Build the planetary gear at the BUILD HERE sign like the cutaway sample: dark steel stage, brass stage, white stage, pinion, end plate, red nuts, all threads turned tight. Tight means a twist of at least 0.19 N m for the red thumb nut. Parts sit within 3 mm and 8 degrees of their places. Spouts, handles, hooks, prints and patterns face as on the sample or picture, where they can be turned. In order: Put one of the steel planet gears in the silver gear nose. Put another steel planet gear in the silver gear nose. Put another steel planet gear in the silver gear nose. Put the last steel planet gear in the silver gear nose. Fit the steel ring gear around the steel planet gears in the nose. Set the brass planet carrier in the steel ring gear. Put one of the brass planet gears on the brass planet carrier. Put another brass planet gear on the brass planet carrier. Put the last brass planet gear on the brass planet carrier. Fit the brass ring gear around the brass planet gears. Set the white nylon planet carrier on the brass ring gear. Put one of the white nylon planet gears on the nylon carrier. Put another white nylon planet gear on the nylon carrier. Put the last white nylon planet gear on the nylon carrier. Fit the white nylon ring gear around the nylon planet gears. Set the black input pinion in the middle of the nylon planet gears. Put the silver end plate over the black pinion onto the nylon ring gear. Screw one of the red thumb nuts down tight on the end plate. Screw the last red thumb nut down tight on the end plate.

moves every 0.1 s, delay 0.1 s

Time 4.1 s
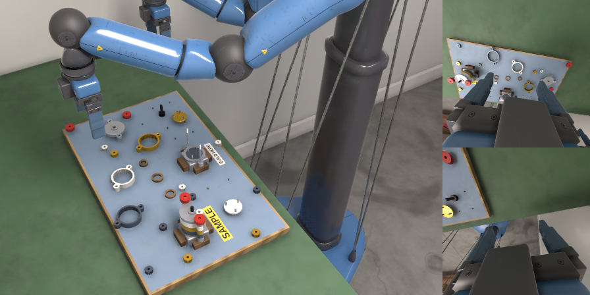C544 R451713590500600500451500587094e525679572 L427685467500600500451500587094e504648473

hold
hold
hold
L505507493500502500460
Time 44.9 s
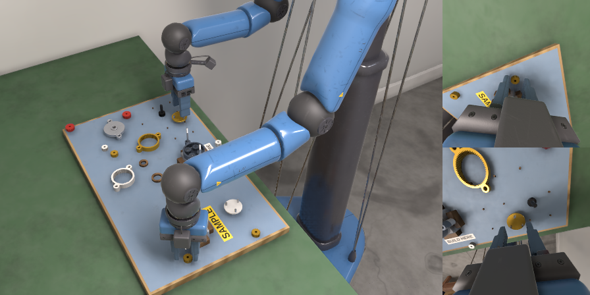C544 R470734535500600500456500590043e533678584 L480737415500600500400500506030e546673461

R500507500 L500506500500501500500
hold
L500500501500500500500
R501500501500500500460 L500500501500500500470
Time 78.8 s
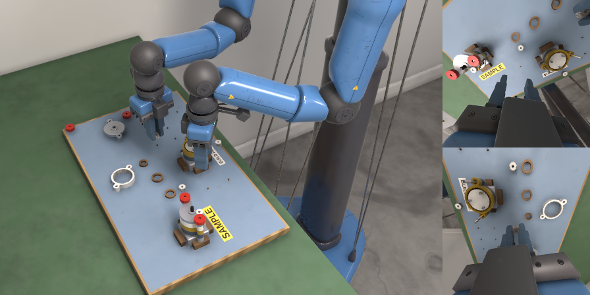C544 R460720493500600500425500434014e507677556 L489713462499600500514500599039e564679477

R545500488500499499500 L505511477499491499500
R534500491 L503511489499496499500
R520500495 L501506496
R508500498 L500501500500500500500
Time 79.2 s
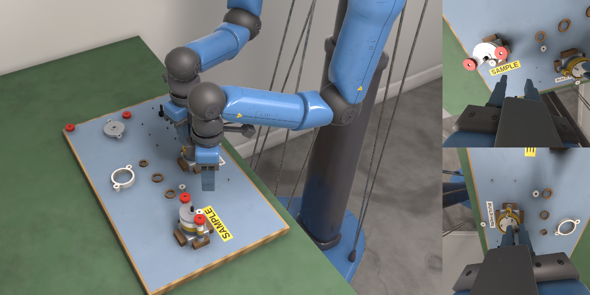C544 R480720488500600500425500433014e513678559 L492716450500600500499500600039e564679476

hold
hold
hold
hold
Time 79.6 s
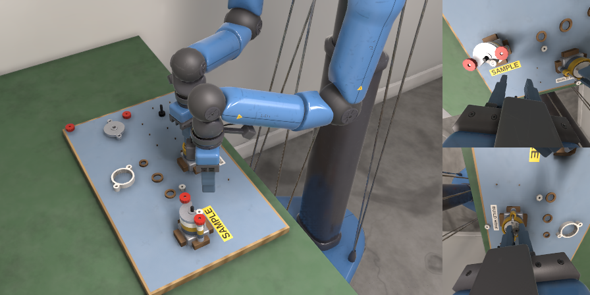C544 R481720488501600500425501433014e513678559 L492716451500600500499500600039e564679476

R499500500
R499502501
R499503502
R500505501
R500506500
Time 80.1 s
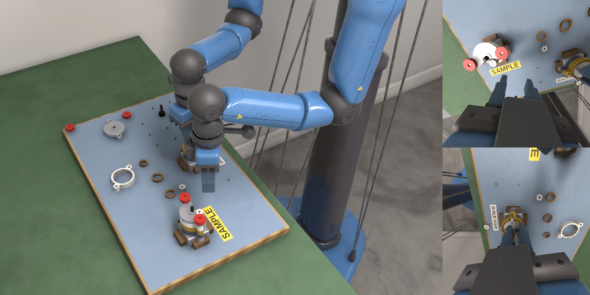C544 R480721488501600500425501433014e513678559 L492716451500600500500500600039e564679476

R500507500
R500507500
R501506500
R500505501500500501500
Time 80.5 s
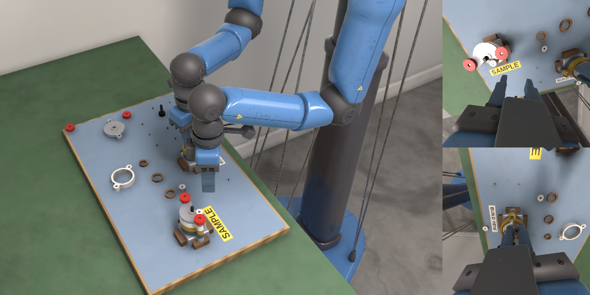C544 R480724488501600500425501433014e513678559 L492716451500600500500500600039e564679476

hold
hold
hold
R501500500500500500510
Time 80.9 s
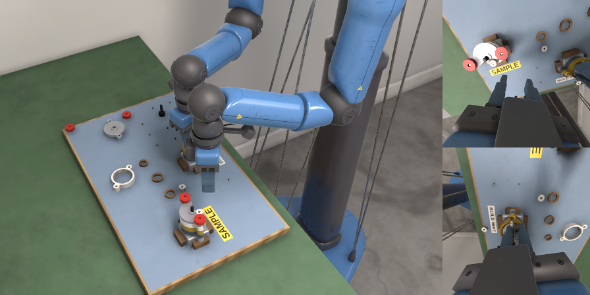C544 R480725488500600500425500433014e513678560 L492716451500600500500500600039e564679476

R500500500500500500504
R500496500
R500489500
R502485503500501500500
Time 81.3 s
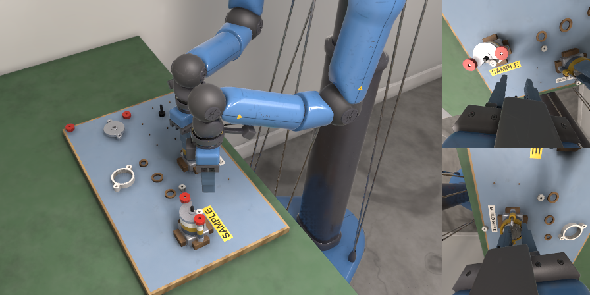C544 R480724488500600500425500433024e513678560 L492716451500600500500500600039e564679476

R506486508500503500500
R513492517500506500509
R521499527500510500500
R525508532500512500500
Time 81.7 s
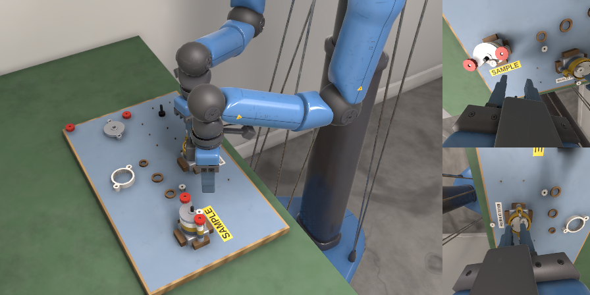C544 R484719493500600500421500439018e515679563 L492717450500600500500500600039e564679476

R525519532500512500500
R521528528500511500500
R516534521500508499500
R510531513500505499500
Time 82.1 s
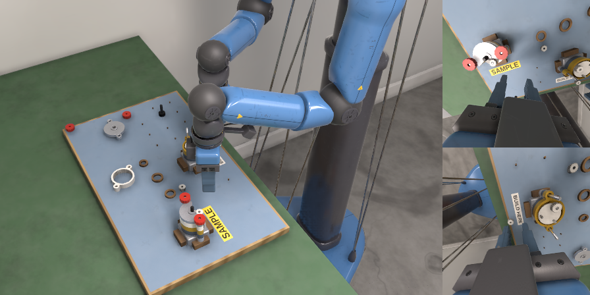C544 R494728506499600500412499453027e522679579 L492716451500600500500500600039e564679476

R505520505
R501510501
R500503500500500500500
hold
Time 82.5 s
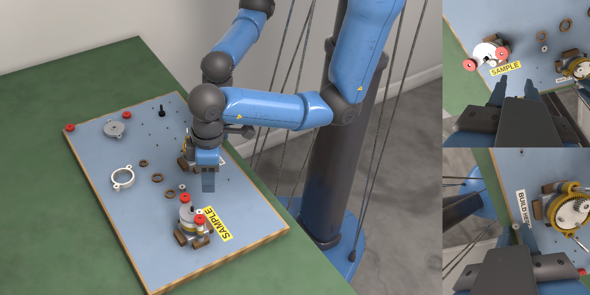C544 R496736508500600500410500456027e523679584 L492716451500600500500500600039e564679476

hold
hold
R500506500
R500511500
R501510500
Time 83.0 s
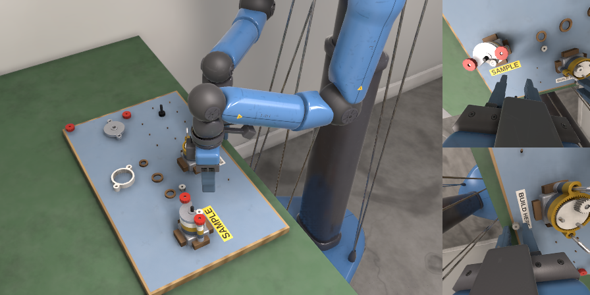C544 R496738508500600500410500456027e523679584 L492716451500600500500500600039e564679476

R501507500
R500503500
hold
hold
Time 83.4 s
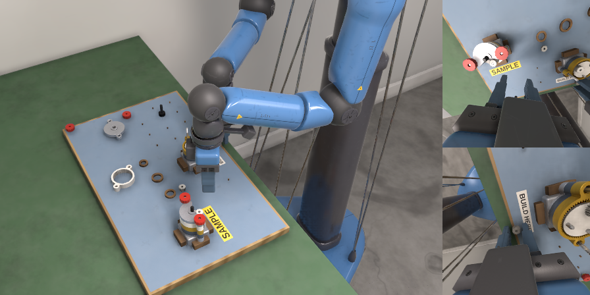C544 R496740508500600500410500456027e523679584 L492716451500600500500500600039e564679476

R500500500500500500473
hold
hold
hold
hold
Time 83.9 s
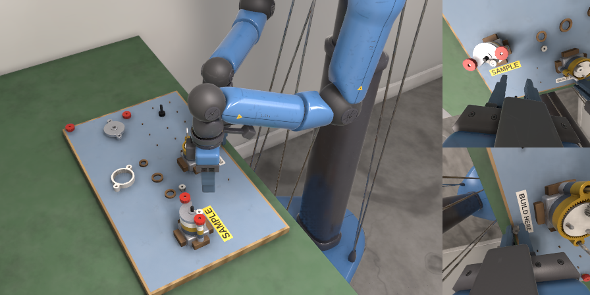C544 R496740508500600500410500456014e523679584 L492716451500600500500500600039e564679476

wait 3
R500490500
R500478499
R496464497500501500500
R489454492500502500500
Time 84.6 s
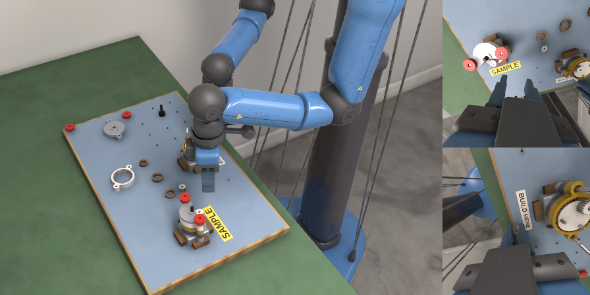C544 R496736508500600500410500456014e523679584 L492716451500600500500500600039e564679476

R479454485500504500500
R471461479501507500500
R465474475501508500500
R464488474500507500500
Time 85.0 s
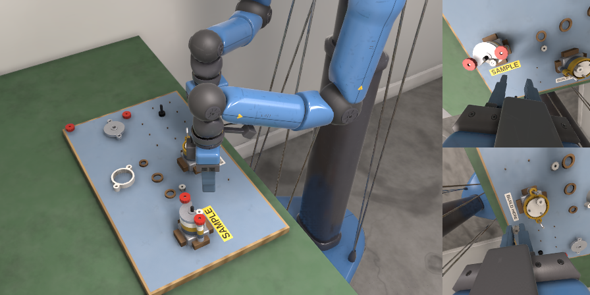C544 R488717503500600500408500462014e520679573 L492716451500600500500500600039e564679476

R475501482500505500500
R488509491500503501500
R496507498
R500502500
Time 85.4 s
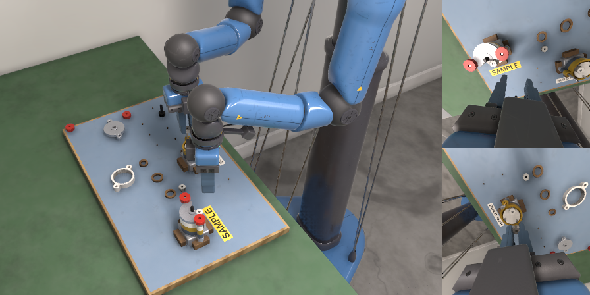C544 R477716494500600500405500469014e514679562 L491717450500600500500500600039e564679476

hold
hold
R500506500
R500511500
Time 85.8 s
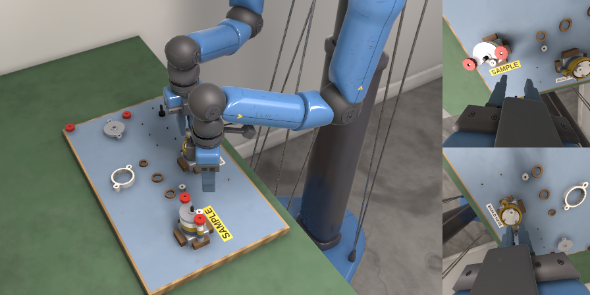C544 R477717494500600500405500469014e514679562 L492716451500600500500500600039e564679476

R501513500
R501512500
R501510501
R501508500
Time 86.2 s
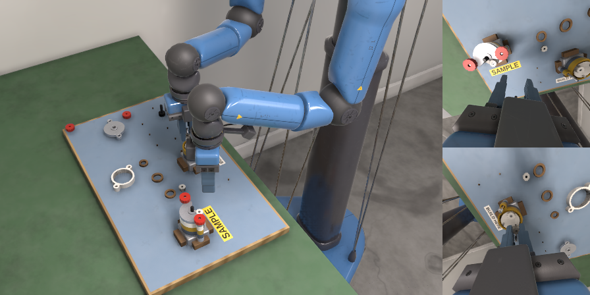C544 R477722494500600500405500469014e514679563 L492716451500600500500500600039e564679476

R500507499
R500506499
R500503499
hold
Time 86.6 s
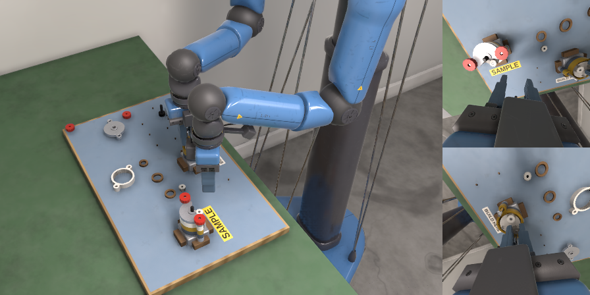C544 R477725494500600500405500469014e515679564 L492716451500600500500500600039e564679476

hold
R500500500500500500510
R500500500500500500504
R500499500
R500491500
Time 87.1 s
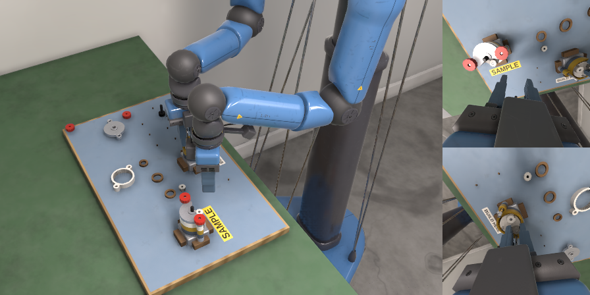C544 R477725494500600500405500469023e515679564 L492716451500600500500500600039e564679476

R500481500 L499500501500499500488
R500472500 L494501507500498500500
R499470503500501500504 L487504514500496500500
R494480512500505500500 L478514523500493500500
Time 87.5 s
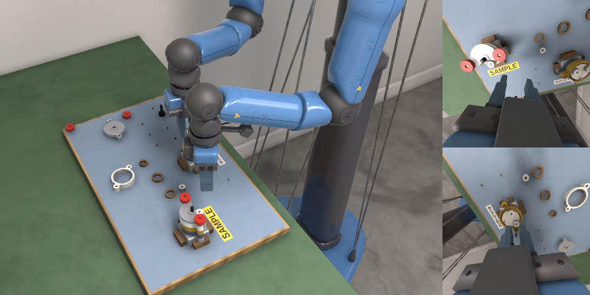C544 R477715494499600500405499470018e514679562 L489717454501600500496500600027e562679476

R489492523499509500500 L472525529500491500500
R483498536499514500500 L472534530500491500500
R479500544500518500500 L476537527500492501500
R478500548500519500500 L484530518500494501500
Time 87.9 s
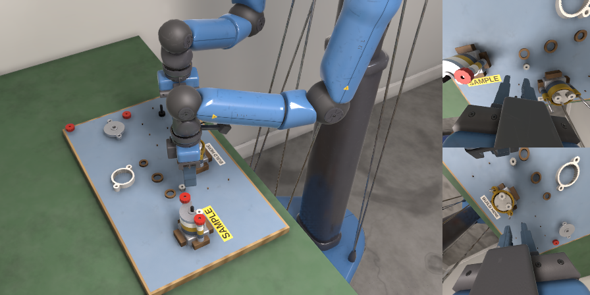C544 R471713506499600499401499486022e515679567 L478729464501600500485500599027e557678477

R478501548500519500500 L492519509
R479508546501519500500 L497509503
R479516544502518500500
R481527540502516500500
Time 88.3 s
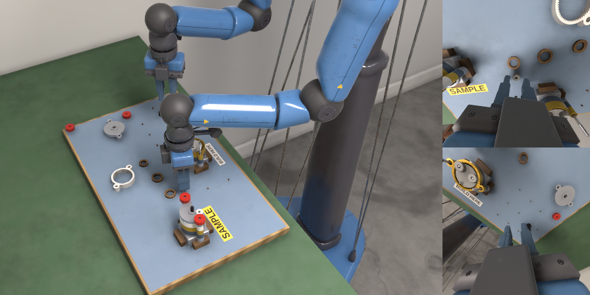C544 R462715526500600499401500514022e521679574 L475736468500600500481500598027e554678477

R484535534501514500500
R489531523500509500500
R494521512500504500500
R498510504501502501500 L501500500
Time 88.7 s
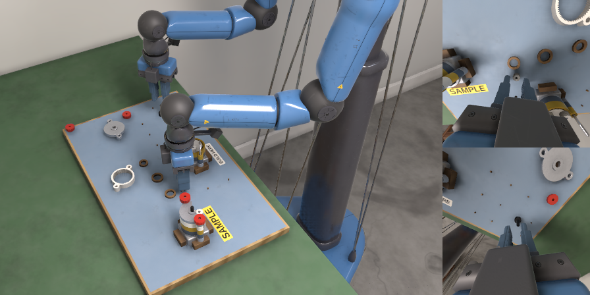C544 R455728539501600499405501532022e525679576 L475736468500600500481500598027e554678477

hold
hold
R500500500
R500501500 L500501500
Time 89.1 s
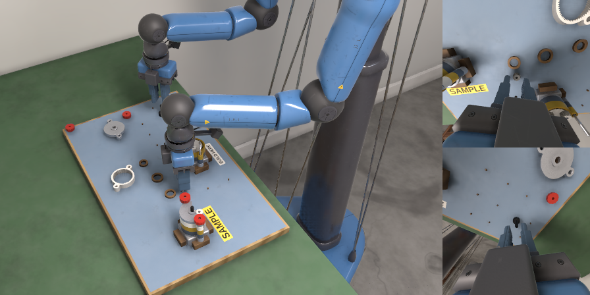C544 R455729539500600500405500532022e526679576 L475736468500600500481500598027e555678477

R500506500 L500506500500499500500
R500512500 L500510500
R500514500 L500509500
R500513500 L500506500500500500473
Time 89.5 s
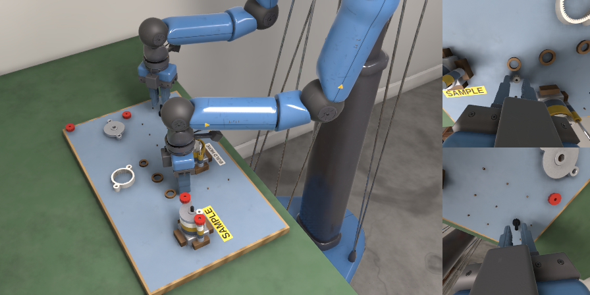C544 R455733539500600500405500532022e526679577 L475739468500600500480500598027e555678477

R500510500 L500503500
R500506500
R500503500
hold
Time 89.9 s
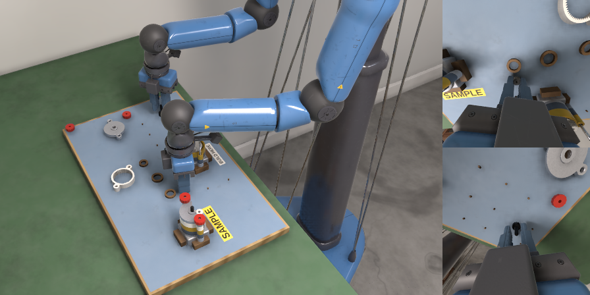C544 R455737539500600500405500532022e526679577 L475741468500600500480500598014e554678477

hold
R500499500500500500478
hold
hold
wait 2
